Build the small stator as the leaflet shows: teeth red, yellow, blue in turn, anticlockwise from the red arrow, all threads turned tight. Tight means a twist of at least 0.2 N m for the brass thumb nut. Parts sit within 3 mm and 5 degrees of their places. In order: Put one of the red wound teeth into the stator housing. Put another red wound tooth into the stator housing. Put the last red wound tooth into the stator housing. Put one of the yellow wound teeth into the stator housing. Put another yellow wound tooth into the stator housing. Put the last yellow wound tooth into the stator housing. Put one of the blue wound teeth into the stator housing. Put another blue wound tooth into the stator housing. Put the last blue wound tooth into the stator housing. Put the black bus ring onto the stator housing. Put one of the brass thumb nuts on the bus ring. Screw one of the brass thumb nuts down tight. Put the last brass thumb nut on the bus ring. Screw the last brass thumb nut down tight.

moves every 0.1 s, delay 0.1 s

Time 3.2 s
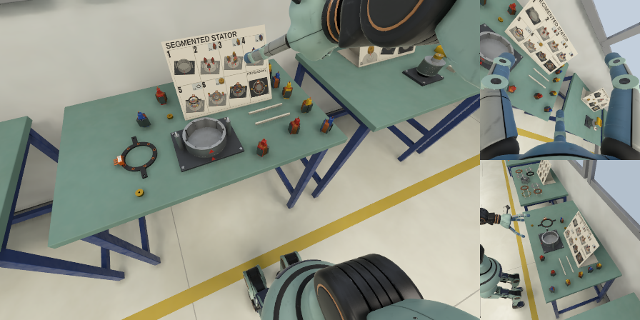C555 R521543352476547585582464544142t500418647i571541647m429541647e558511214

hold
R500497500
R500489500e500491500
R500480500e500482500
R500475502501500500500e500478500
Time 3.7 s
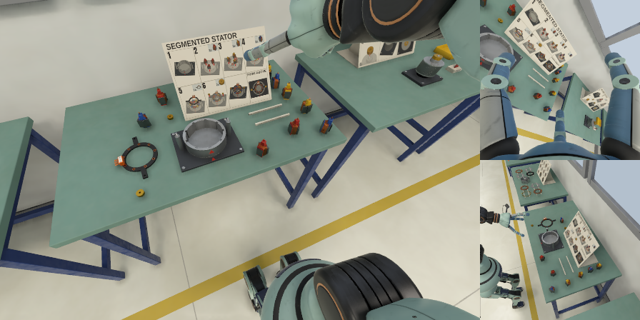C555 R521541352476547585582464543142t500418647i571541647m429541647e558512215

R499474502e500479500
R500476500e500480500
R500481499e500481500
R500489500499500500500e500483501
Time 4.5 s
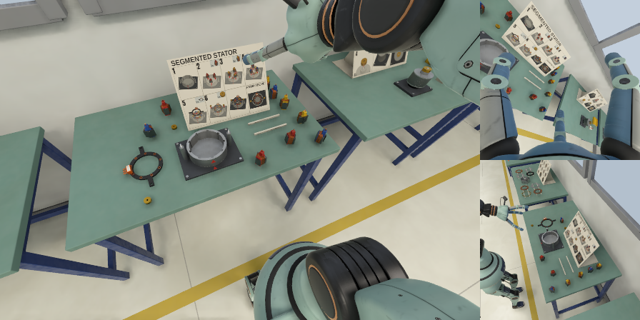C555 R521545353476547585582464544142t500418647i571541647m429541647e558514215

hold
Rt500504500i496498500m504498500
R500501503499501501500t500512500i490494500m510494500
R502503503497502502500i490494500m510494500
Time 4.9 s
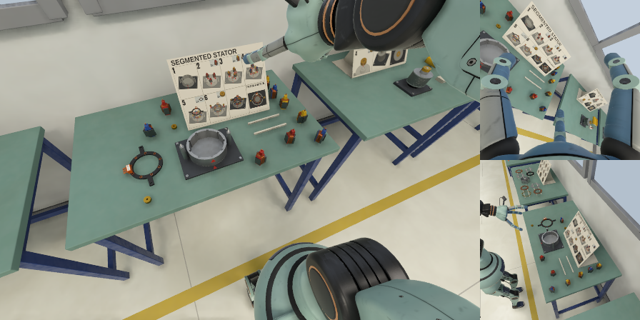C555 R521544353476547585582464544142t500420647i568540647m432540647e558514215

R505509506493504506500t500510499i491495499m509495499
R509517512489508511500t500507500i491495500m509495500
R512524519484513515500t500506500i490495500m510495500
R516528524480516517500t500505500i490494500m510494500
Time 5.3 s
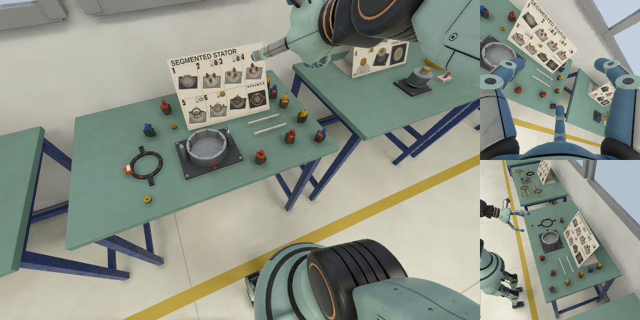C555 R524550357477555580590480539114t500434647i556532647m444532647e554512220

R518530526478519518500t500506500i490494500m510494500
R518531525478521517500t500507500i490494500m510494500
R519532525478523516500t500508500i490494500m510494500
R519531526479524514500t500508500i490494500m510494500
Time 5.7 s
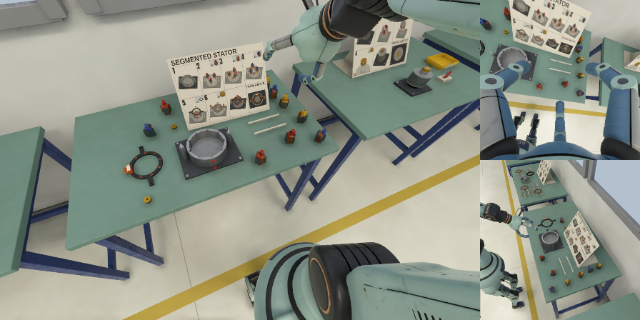C555 R531564368481574564598515511091t500441647i544525647m456525647e547506238

R519531526479525512500t500509500i490494500m510494500
R519532525480526511500t500509500i489494500m511494500
R520532526480528510500t500509500i489494500m511494500
R520531526481529508500t500512500i489494500m511494500
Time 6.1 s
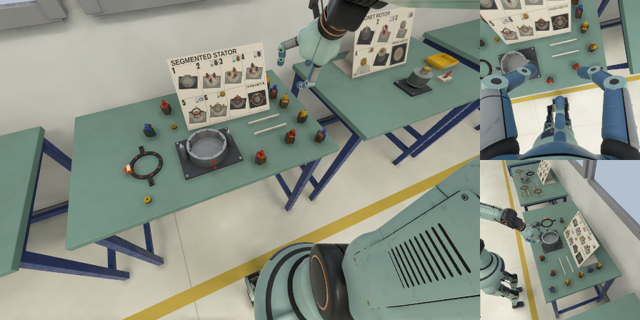C555 R540579378487589544589529466066t500452647i532519647m468519647e545504262

R520531525482529506500t500512500i489494500m511494500
R520532525482530504500t500512500i495497500m505497500
R520532525482530502500t500512500i495497500m505497500
R519532524484529500500t500512500
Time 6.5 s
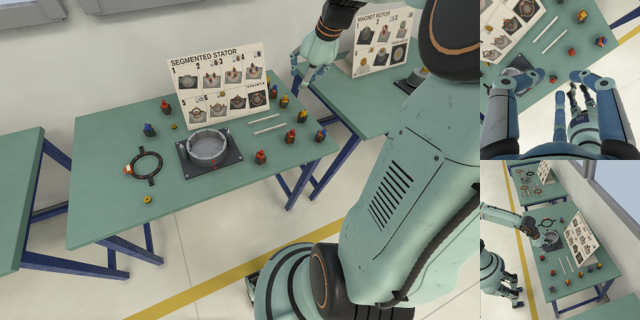C555 R549593389494598521562520424041t500466647i522513647m478513647e547509288

R517533521486527499500t500505498i491495496m509495496
R514532517489522498500t500503500i499499500m501499500
R509532512493514498500t500502500
R505532506497507499500t500503501
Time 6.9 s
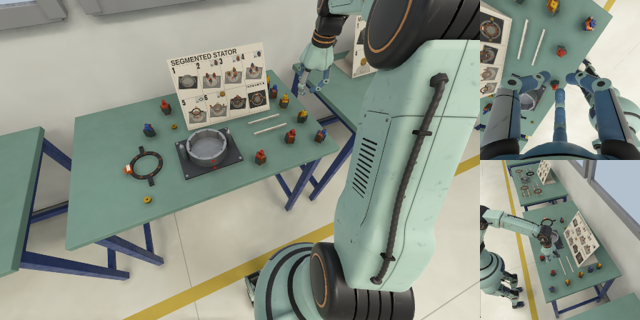C555 R556607396499600502530502405028t500474646i517510646m483510646e549521310

R502533502499503500500
R500532500
R499532500
R499532500
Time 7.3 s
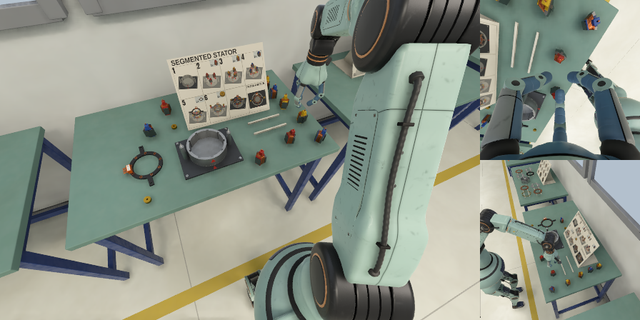C555 R557624397500600499526499404029t500477647i519511647m481511647e550527318

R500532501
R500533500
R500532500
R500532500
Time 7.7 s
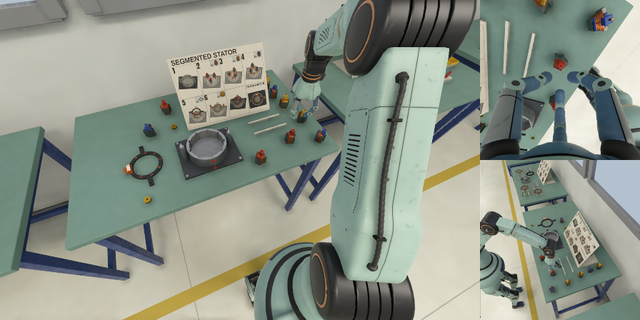C555 R557636397500600499526500404029t500477647i519511647m481511647e550530321

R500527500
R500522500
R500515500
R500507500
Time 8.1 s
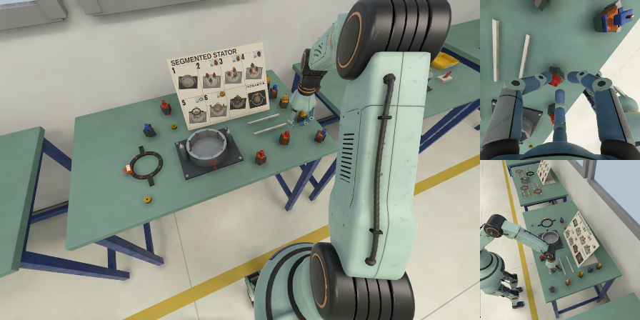C555 R557648397500600499526499404029t500477647i519511647m481511647e550534326

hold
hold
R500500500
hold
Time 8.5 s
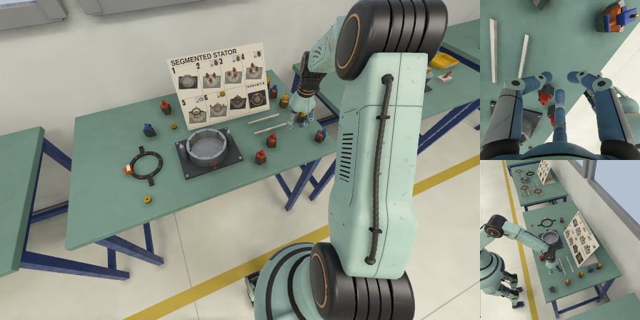C555 R557648397500600500526500404029t500477647i519511647m481511647e550535326

hold
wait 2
R496499499
R489498497500499500500
R475499493500498500500
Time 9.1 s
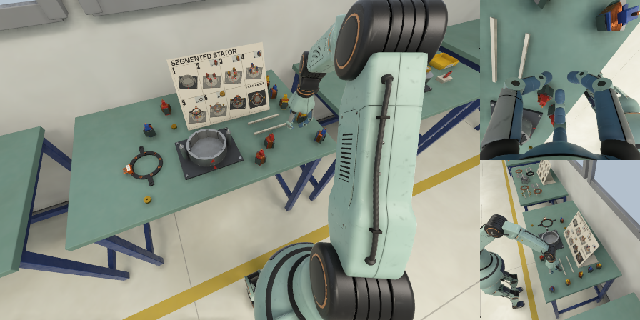C555 R556648397500600500527500404029t500477647i519511647m481511647e550535326

R461500489500497500500
R454500486500496500500
R457500486500496500500
R471500490
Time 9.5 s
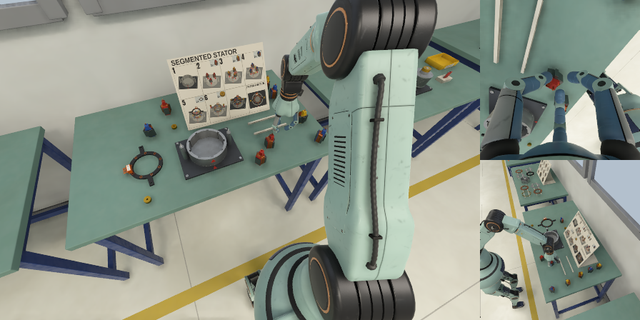C555 R537648391500600500532500405029t500477647i519511647m481511647e541531322

R485500495500499500500
R494500498
hold
hold
